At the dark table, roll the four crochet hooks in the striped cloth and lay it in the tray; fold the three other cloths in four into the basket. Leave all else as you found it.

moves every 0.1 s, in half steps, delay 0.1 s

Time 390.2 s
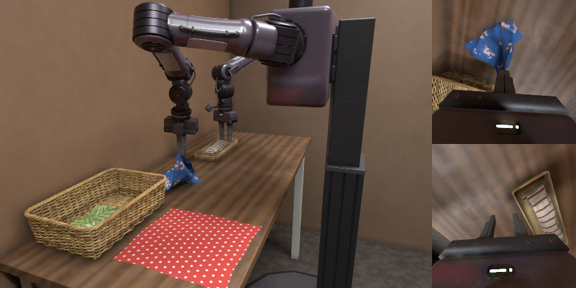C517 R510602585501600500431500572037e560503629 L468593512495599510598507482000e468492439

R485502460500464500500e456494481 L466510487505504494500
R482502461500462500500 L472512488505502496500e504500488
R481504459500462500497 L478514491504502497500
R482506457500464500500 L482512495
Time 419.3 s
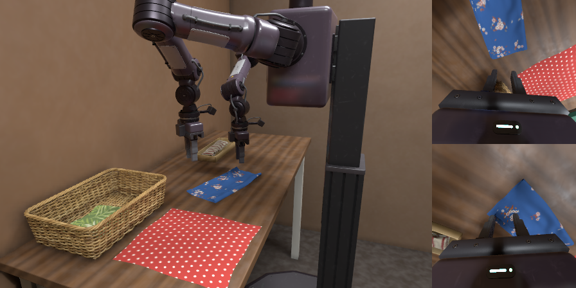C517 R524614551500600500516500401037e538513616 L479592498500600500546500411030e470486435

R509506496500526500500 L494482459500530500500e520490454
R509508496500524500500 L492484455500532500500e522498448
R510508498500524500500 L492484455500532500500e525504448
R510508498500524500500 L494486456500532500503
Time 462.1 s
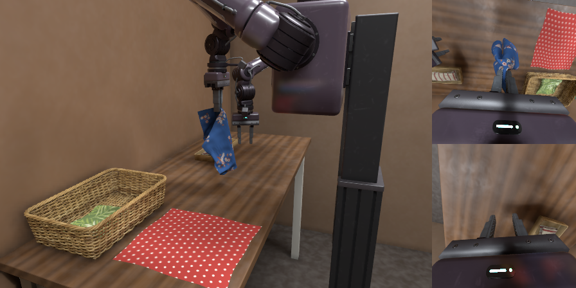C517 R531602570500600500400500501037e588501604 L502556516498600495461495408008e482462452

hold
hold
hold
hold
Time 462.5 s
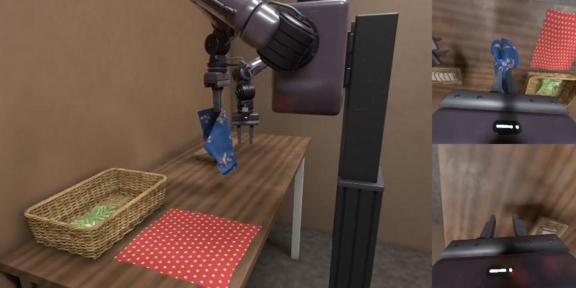C517 R531602570500600500400500501037e588501604 L502556516498600495461495408008e482462452

hold
hold
hold
hold
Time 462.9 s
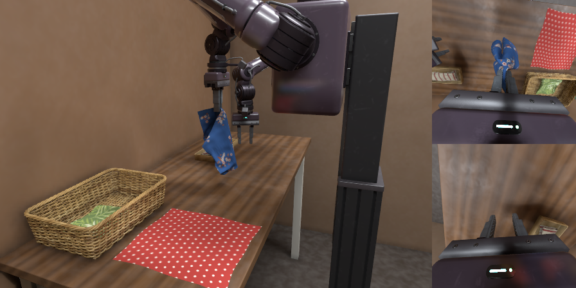C517 R531602570500600500400500501037e588501604 L502556516498600495461495408008e482462452

hold
hold
hold
L501508498
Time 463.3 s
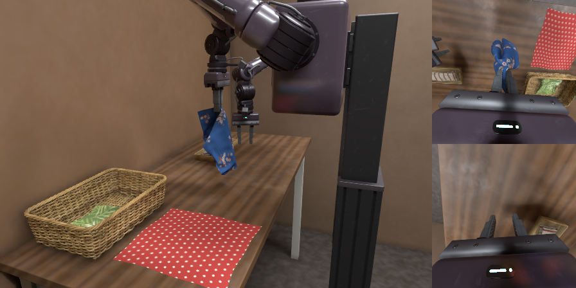C517 R531602570500600500400500501037e588501604 L502556516498600495461495408008e482462452

L498518499
L496528498
L496536500
L492542503
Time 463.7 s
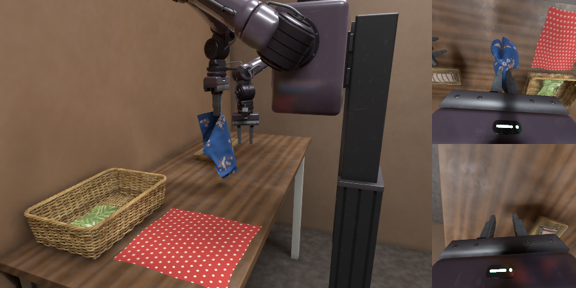C517 R531601570500600500400500501037e588501604 L502560516498600495461495408008e482463453

L487542504501500503500
L478538507
L473534509503500504500
L470532509502500505500
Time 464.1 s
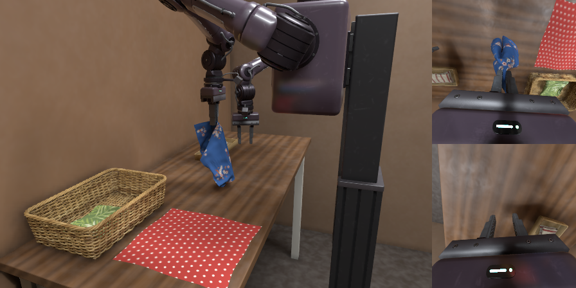C517 R531601570500600500400500501037e588501604 L498569518497600495462495408008e480468456

L469532511502500505500e502510514
L468532510
L468530510
L468530510502502501500
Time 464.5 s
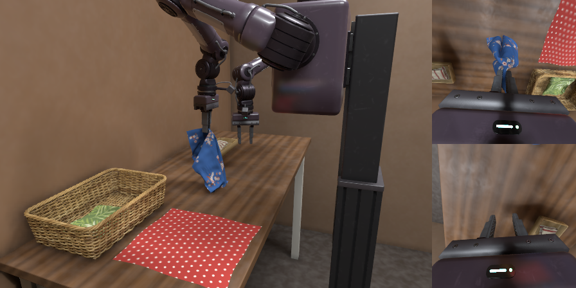C517 R531601570500600500400500501037e588501604 L490576521494600496462494408008e480471459

L469528511
L468528510501500498500
L468528510499500497500
L468528510499500497500
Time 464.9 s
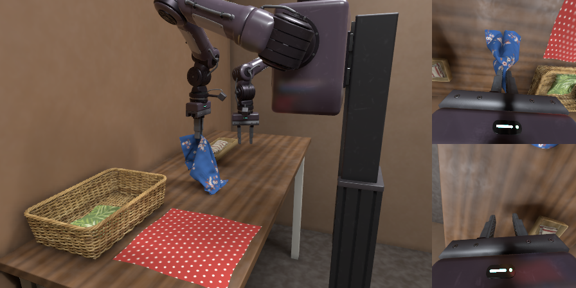C517 R531601570500600500400500501037e588501604 L483582524495600496461495408008e479476461

L469528511499500497500
L468528510499500497500
L469530508499500497500
L469530508499498497500
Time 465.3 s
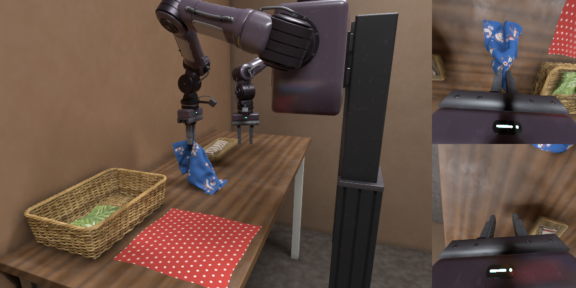C517 R531602570500600500400500501037e588501604 L476588527498600495461495408008e479481464

L469530508499500497500
L470530509499500497500e501538516
L469530508499500497500e498546512
L471530508499500497500e500552513
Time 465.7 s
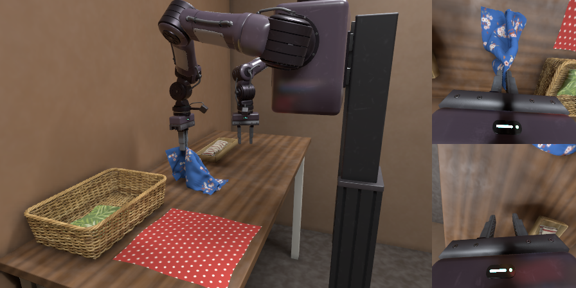C517 R531601570500600500400500501037e588501604 L468595529500600494461495408008e479488468

L474526507499500497500e502546513
L481520506499500497500e508534515
L487514502e503522511
hold
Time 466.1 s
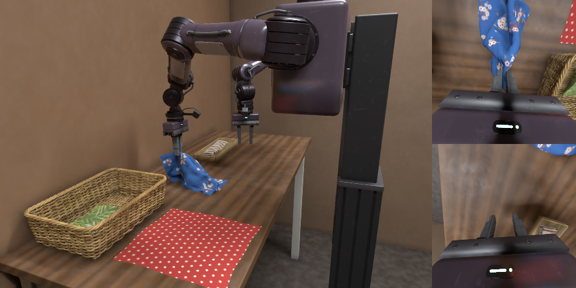C517 R530601570500600500400500501037e588501604 L463600531503600493461494408008e480497471

hold
hold
hold
hold
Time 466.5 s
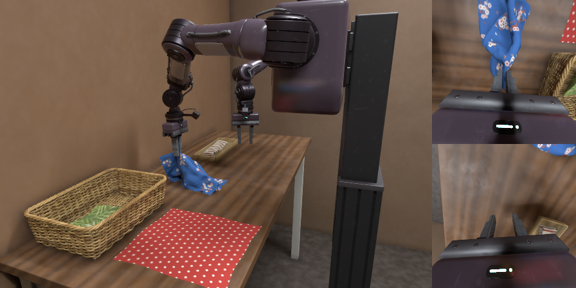C517 R531602570500600500400500501037e588501604 L463600531503600493461495408008e480498471

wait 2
R498502495500502500500 L496510498
R497502489500504500500 L493522501
R492504485500506500500 L489536503
R488506480500506500500 L487546504e515550519
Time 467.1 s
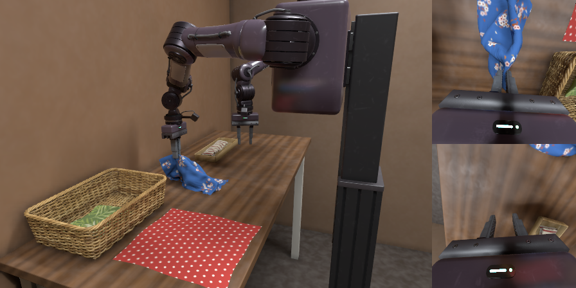C517 R530602569500600500400500503037e587501604 L461603532502600493461494408008e481500472

R489506478500506500500 L487548504e518560518
R489504478500508500500 L487544504500500500506e527554518
R490504481 L487530502e526534520
R491504482502504501500 L493516501502500501518e513520514
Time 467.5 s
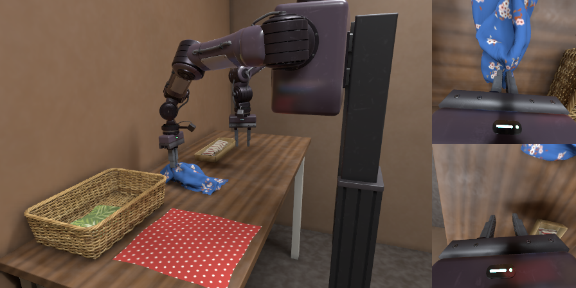C517 R527603565500600500400500508037e581501604 L458613533503600493461494408008e485511476

R490502484502506501500 L496504500e505510507
R490502481500506500500 L497498496500498500512e504502502
R489506478500506500500 L498482490501492503500
R488508476500506500497 L502464483503488504500
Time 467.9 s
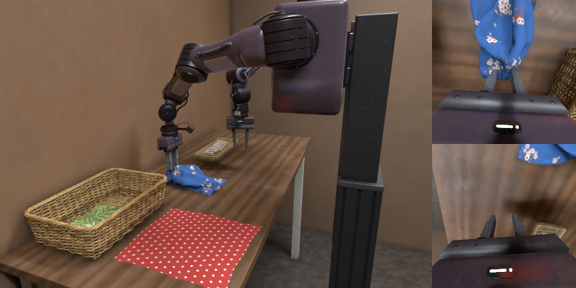C517 R525603561500600500401500512037e576501603 L457613533503600493462495407031e487514478

R483506471500506500500 L506450476504484505500
R482506470500506500500 L509446473504480505503
R483508468500506500500e455500490 L511450470503476504500
R484510469500508500500 L516462465501474503500
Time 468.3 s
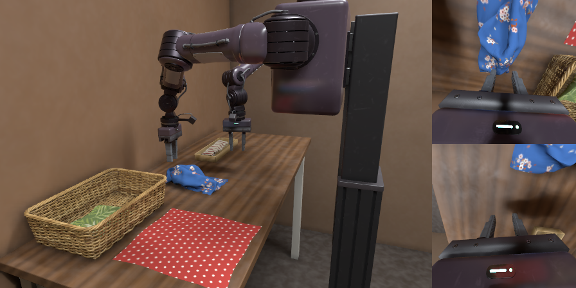C517 R521605555500600500401500517037e568502602 L458602528500600496476496403034e477505467

R483510471500506500500 L519476460502470501500
R483510471500506500500 L520486454503466499500e474478446
R483510471500506500500 L522492453503464499500e478482448
R486510470500506500500 L523494451502464501500e483494451
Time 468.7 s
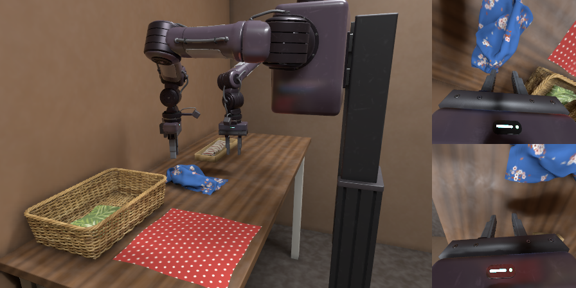C517 R517607549500600500403500522034e559503600 L462597519500600498500498400034e471500455

R486510470 L522494453500464500500e483494451
R485510472500504500500 L522492453501464498500e489482456
R485510472500506500500 L522492453503462499500e489484452
R486510470502506501500 L522494453502462501500
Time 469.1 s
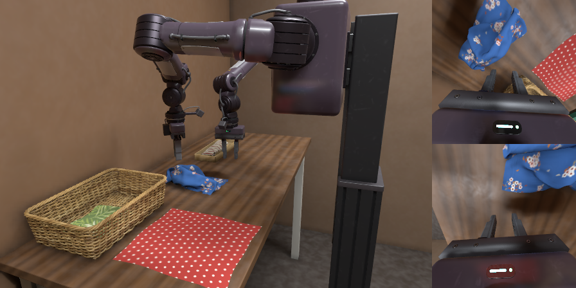C517 R513609543501600500403501526034e551505596 L466595509500600499528499404034e467497444

R485510472501506503500 L523498456500464500500
R486512475500506500500 L524506458500464500500
R486510475500506500500 L523512465500464500500
R486512475500504500500 L524518467500464500500
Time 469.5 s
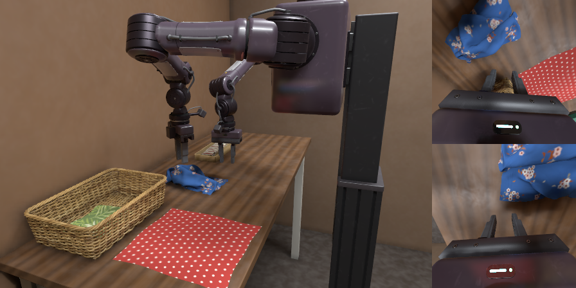C517 R510611537500600500405500530034e545507593 L471595500500600500554500416034e465498433

R489512474500504500500 L526520466500464500500
R490512477499506502500 L526520466500464500500
R490512477499506502500 L526520468500464500500
R488514476500506500500 L526518468500464500500
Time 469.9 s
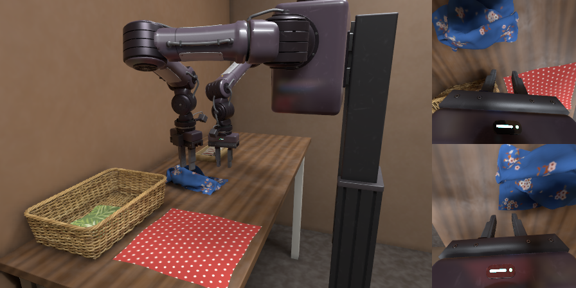C517 R507613532500600500406500534034e540510589 L476599493500600500575500434034e465502427

R488512476500506500500 L524518467501464498500e501510476
R488510476500504500500 L523518469501466498500
R491510482500504500500 L520514474500474500500
R495508488 L513510484500482500500
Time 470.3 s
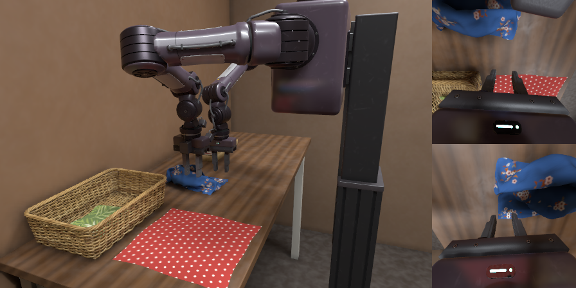C517 R504616527500600500407500538034e535513585 L481603486500600500590500456034e465505421

L508506493
R501502498 L504504497500498500500
hold
hold
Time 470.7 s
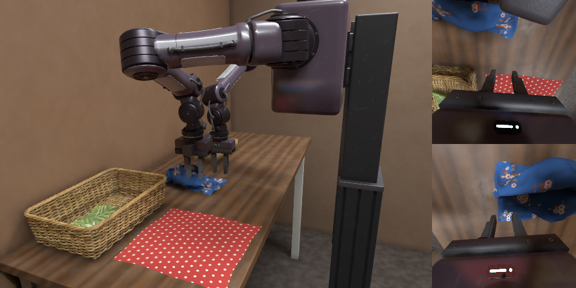C517 R503617526500600500408500539034e534514583 L483604484500600500592500461034e465506419

hold
hold
L502500501
R502502501
L502502501
L502502501
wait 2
R501514498500504500500
